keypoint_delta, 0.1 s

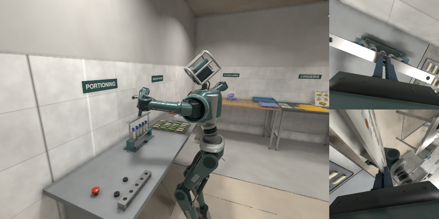R 384 451 1553, 12 68 -72, 80 -50 -34, 2. L -210 379 1279, -25 97 5, 23 1 97, 9. Base. Camera 638, 0 25 97, 100 -1 0

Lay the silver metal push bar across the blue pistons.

R500500500504497498497501501 L499505501498500492502500508
